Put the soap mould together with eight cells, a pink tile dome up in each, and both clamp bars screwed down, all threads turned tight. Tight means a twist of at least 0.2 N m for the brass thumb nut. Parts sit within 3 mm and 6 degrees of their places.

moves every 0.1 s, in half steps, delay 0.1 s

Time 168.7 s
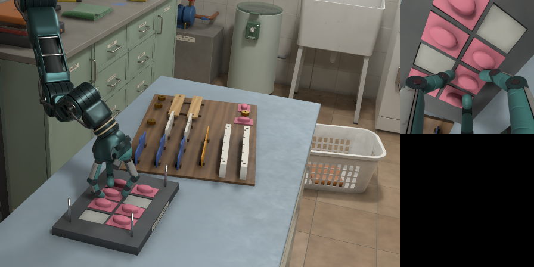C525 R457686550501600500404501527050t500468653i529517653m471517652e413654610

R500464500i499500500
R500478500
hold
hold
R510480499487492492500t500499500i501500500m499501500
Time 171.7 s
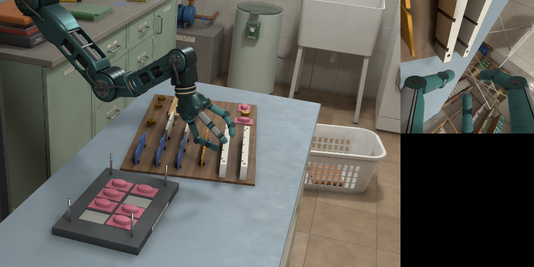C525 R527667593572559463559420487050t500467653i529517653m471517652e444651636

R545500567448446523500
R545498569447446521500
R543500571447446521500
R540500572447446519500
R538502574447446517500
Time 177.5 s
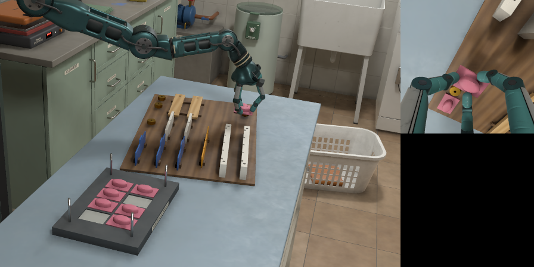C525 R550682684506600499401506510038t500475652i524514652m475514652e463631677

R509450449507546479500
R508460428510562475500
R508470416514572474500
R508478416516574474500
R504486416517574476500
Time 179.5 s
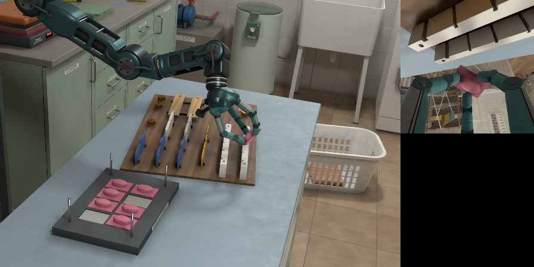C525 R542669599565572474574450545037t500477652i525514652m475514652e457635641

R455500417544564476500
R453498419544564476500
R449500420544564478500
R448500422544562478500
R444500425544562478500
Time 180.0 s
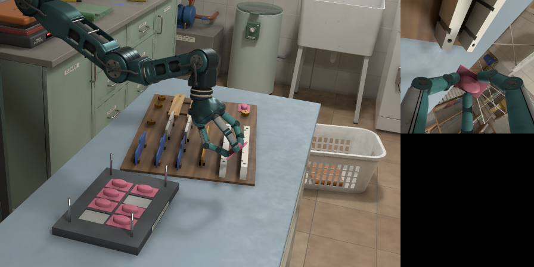C525 R531669580562570465570430485037t500477652i525514652m475514652e452633629

R442498427544564478500
R439498431543564480500
R437498433543564480500
R436498435543564482500
R434500438543564482500
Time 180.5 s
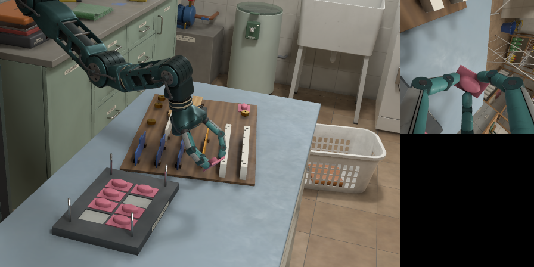C525 R514669560553574459525440424037t500477652i525514652m475514652e440632612

R431498442543564482500
R429500444543566484500
R431498446540568485500
R428500450540568487500
R428500453540568487500
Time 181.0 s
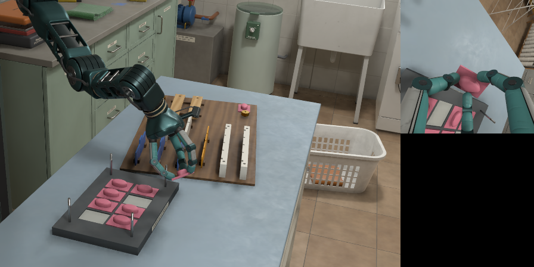C525 R496669545540583461467474409037t500477652i525514652m475514652e429633603

R426502455538570489500
R425504459538570491500
R425506461538570491500
R424508463535572493500
R426510467533572497500
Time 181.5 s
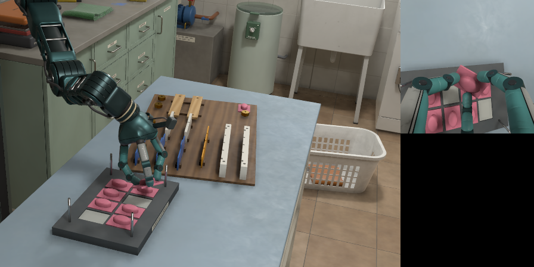C525 R478670535528591470421503438037t500477652i525514652m475514652e419635598

R424516469533572499500
R423524473535572499500
R425538475534572503500
R430552478532570504500
R449560487523550505500
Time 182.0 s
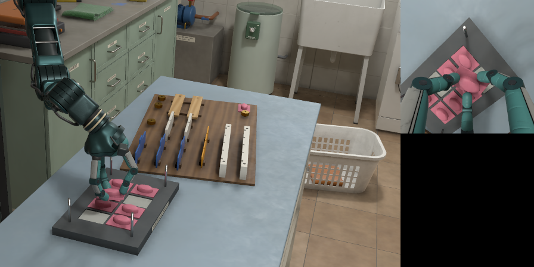C525 R458676528514598486401514502037t500477652i525514652m475514652e410638596

R472560496515526506500
R490538501507510505500
hold
hold
hold
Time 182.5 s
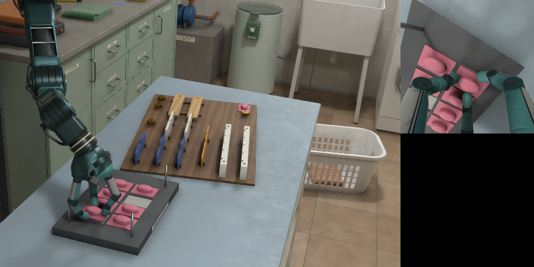C525 R451687526508600496404509528037t500477652i525514652m475514652e408638595

hold
R500504500496498497500
R502508502495498495500
R500510502494498497500
R500506500
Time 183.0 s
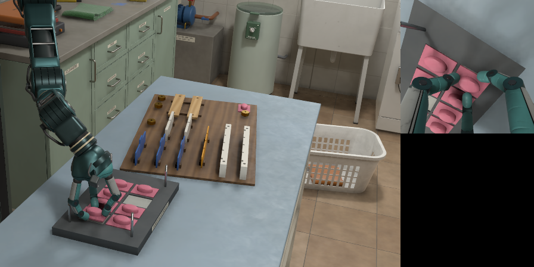C525 R451688526510599494404511526037t500477652i525514652m475514652e408641597

R500504502500500500500
R497504504
R497504504504500501500
R498504502506500503500
hold
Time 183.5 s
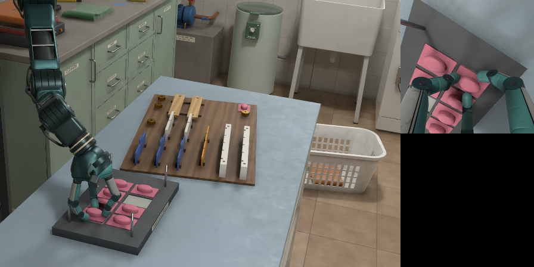C525 R451688527510599495404511526037t500477652i525514653m476514652e408640596

R500504502502500500500
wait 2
Rt500503499m507496498
Rt500500499i495497498m504497499
Rt500495500i500500499m500500501
Rt500492501i503502500m497502501
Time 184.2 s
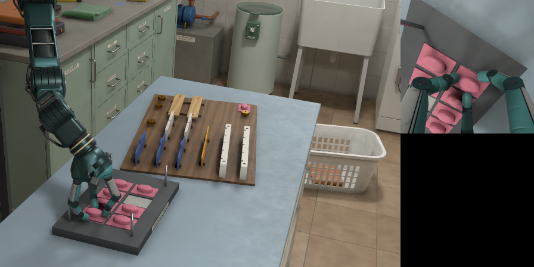C525 R451688527509599496404510526038t500475651i525514652m476514652e408639596

Rt500492501m496502501
Ri503502500m495503501
R500500500
R500488500m494504501
R500474500i502501501
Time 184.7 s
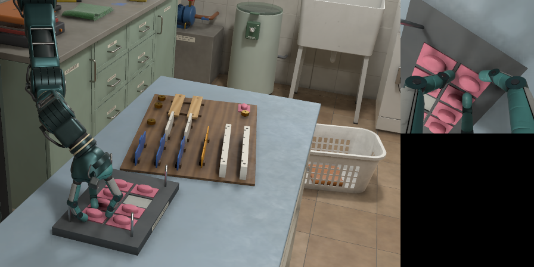C525 R451688527509600496404510526048t500467652i528516652m473516652e408639596

R500464500i500500501m497502501
R500464500m501500500
R500478500
Rm502499500
hold
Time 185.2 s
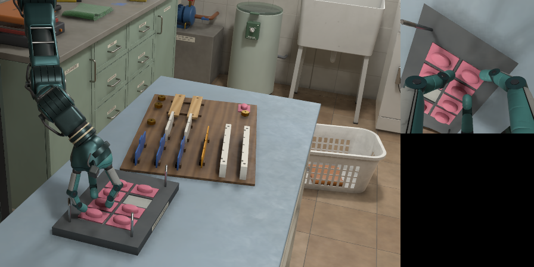C525 R451681527509599496404510526049t500467652i528516653m471517653e408638595

hold
R500500500502510502500t500502500i497498499m503499500
R500502500501522504500t500501500m503499499
R500506500503528505500t500505499i493496498m507496498
R498506500503528505500t500503500i498499500m502499500
R498506498503528505500t500503499i497498499m503498499
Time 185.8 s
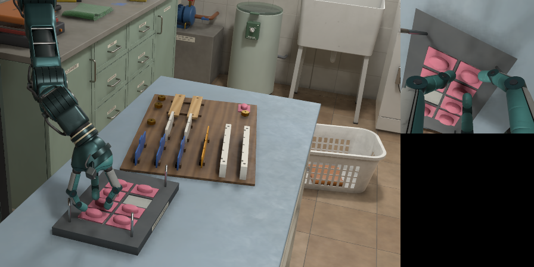C525 R450682527506600497409507541040t500470652i524514652m476514652e409639597

R498506498503530505500t500504499i495497498m506497498
R496508499503530505500t500505499
R494508499502530502500i497498499
R496506499502530502500t500497501i507504503m495503502
R498508498504528503500i509505504
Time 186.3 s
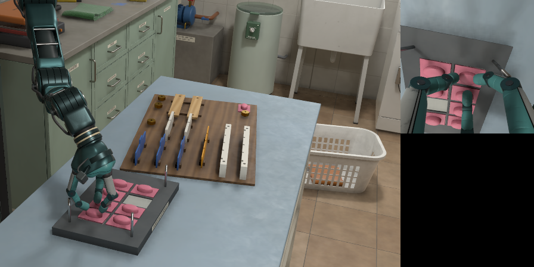C525 R450684526502600498422503563027t500476651i517510650m482511650e412641598

R500516498504520503500i509505503
R500522500502512502500t500499501i503502501
R500516502i499500500
hold
R500502500
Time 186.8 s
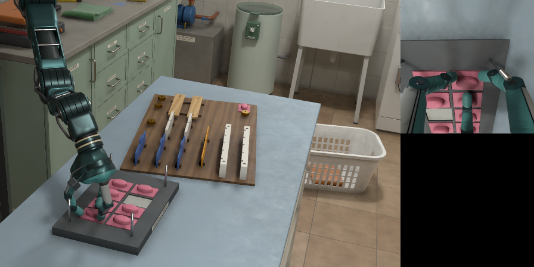C525 R450687526500600501431500573041t500472652i526515653m476514652e412641599

hold
R500500500
Rt500501500i499499500
Rt500505500i495497500m504498501
Rt500505500
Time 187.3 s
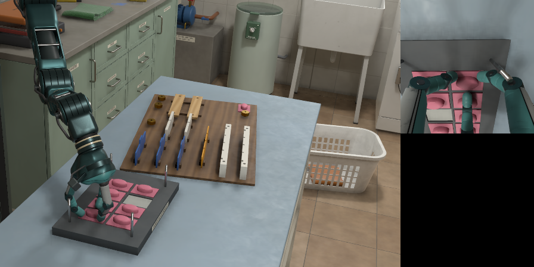C525 R450688526500600500431500572038t500473653i523513653m476514652e413641599

Rt500505500i495497500m504498500
Rt500505500i495497500m505497500
Rt500505500i495497500m505497500
Rt500505500i495497500m505497500
Rt500501499i498499499m502499499
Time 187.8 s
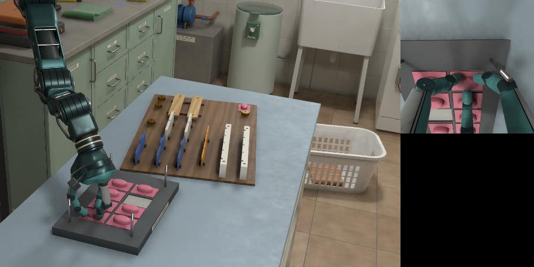C525 R450687526500600500431500572025t500480653i518510653m481511653e412641599

Rt500504498i494496497m506497497
Rt500505497i493496496m507496496
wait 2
Rt500503499
hold
R502502500500498500500
hold
R502502500500498500500
R502504500
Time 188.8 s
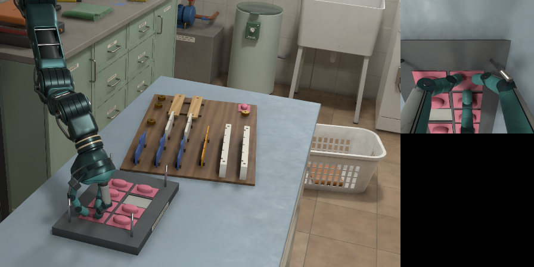C525 R450688526500600500430500571022t500482652i516509652m482510652e413641599

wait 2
Rt500502499i496498498m504498498
Rt500501500i499499500m501499500
Rt500499500i501500500m499500500
Rt500498500i501501500m499501500
Rt500497500i502501500m498501500
Rt500497500i502501500m498501500
R502502500t500493500i507504500m495503500
Ri507504500
Ri507504500m497502500
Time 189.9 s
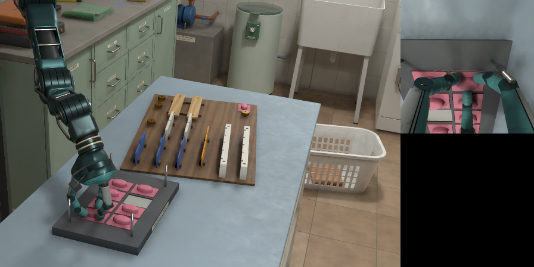C525 R450688526500600500430500571030t500477652i519511653m479512653e413641599

Ri503501500
R498496500
R498484500t500500501i499499500
R500470500
R500462498
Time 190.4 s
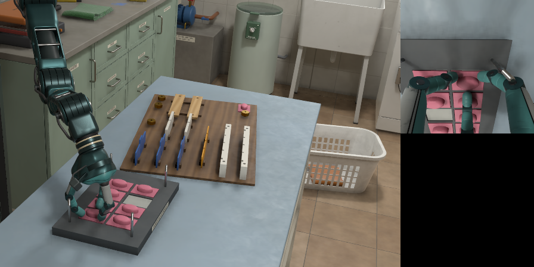C525 R450687526500600500430500571039t500473652i525514653m476514653e413641599

R500466500
R500478500
hold
hold
hold
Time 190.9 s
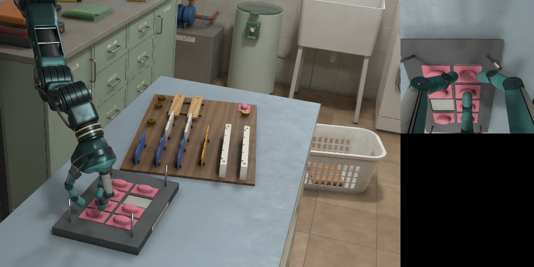C525 R450680526500600500430500571039t500473653i524514652m476514653e413639598

R500476500
R500452500
R500438500
R500444502
R500464502
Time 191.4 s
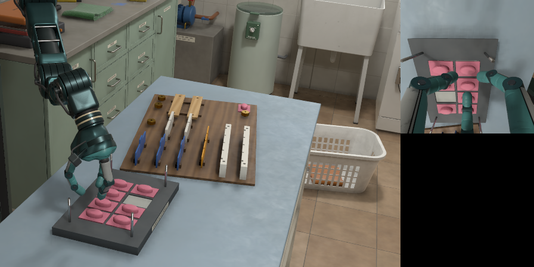C525 R450670526500600500430500571039t500473653i524514652m476514653e414635596

R500486500
hold
hold
hold
B500500504
B499500512
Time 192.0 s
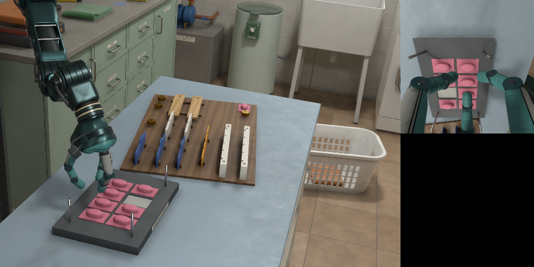C525 R450668526500600500430500571039t500473653i524514652m476514653e414634596

B497500522
R502500502 B496500531
B496500538
R502498502 B495500546
B494500553
